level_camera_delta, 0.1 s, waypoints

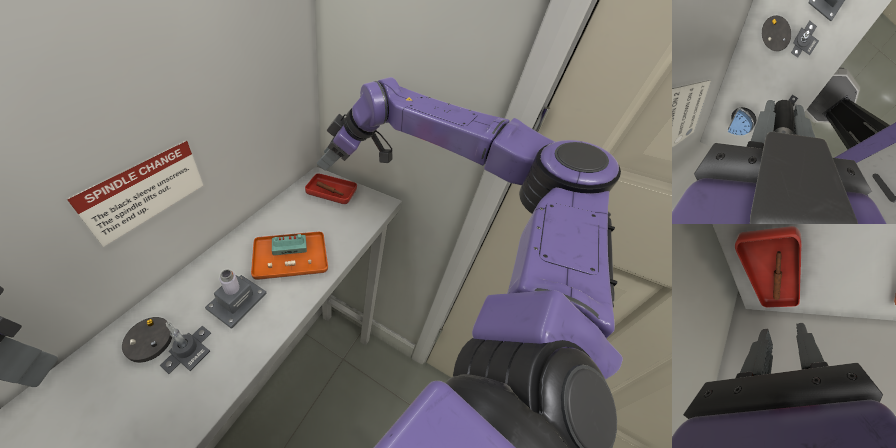R -21 418 664, -51 79 33, -36 15 -92, 36. L -304 306 125, -4 98 17, 97 7 -23, 27. Base. Camera 534, 0 69 72, 100 0 0

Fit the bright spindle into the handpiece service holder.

R485476472516470491500 L500500499500500501473 B500500499
